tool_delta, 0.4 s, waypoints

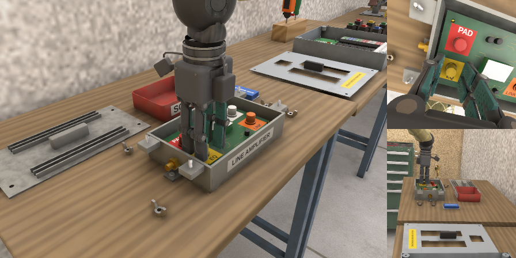R 14 293 437, 0 100 0, 67 0 74, 36. Camera 352, -1 52 85, 100 1 0

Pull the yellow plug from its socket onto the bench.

R501500504
